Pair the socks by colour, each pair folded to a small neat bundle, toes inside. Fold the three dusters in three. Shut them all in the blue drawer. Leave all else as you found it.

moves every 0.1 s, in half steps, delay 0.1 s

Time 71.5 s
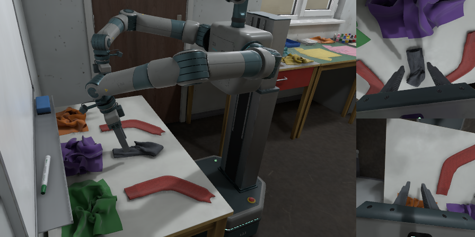C530 R419649561500600500543500410038e439571644 L454662478532594511467500594078e512571454

L466518488507492483500
hold
hold
hold
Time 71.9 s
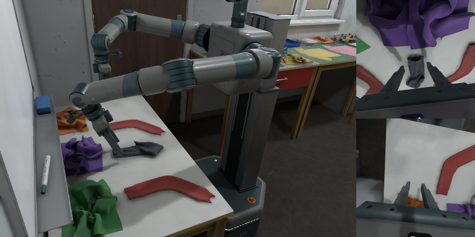C530 R419649561500600500543500410038e439571644 L450664476539591515464500593078e506578461

L503500499498500499500
Le489506515
hold
L502498501
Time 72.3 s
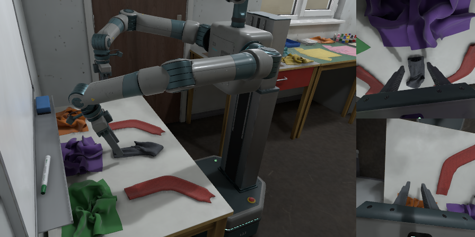C530 R419649561500600500543500410038e439570644 L450665476539591515464501593078e505578462

hold
hold
L502504501
L502512501
L502522501
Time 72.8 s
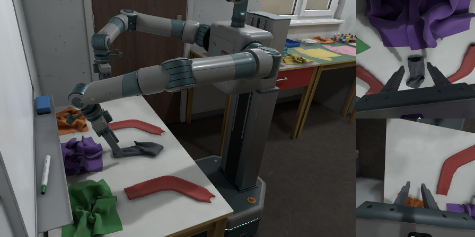C530 R419649561500600500543500410038e439570644 L449665476539591514464501593078e505579462

L503528499
L504526500
L504522500
hold
